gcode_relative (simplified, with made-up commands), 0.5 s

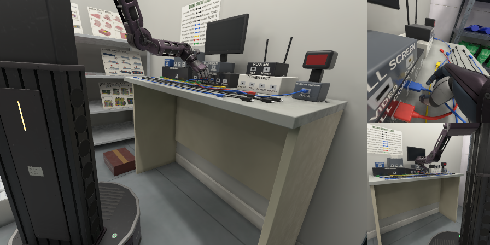R 372 -543 885, 28 -44 -85, -84 -54 0, 14, tips 12 21 104, 13 59 106, 6 36 62, -8 34 55, -18 33 50. Base. Camera -588 -476 939, 95 4 -31, 7 -100 6

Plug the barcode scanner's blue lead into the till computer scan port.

G91 G1 X3.3 Y-3.3 Z1.3 A0.0 B0.0 C0.0 S0.0
M100 (thumb) 1.4 10.9 -1.4
M100 (index) 0.9 -12.0 -1.2
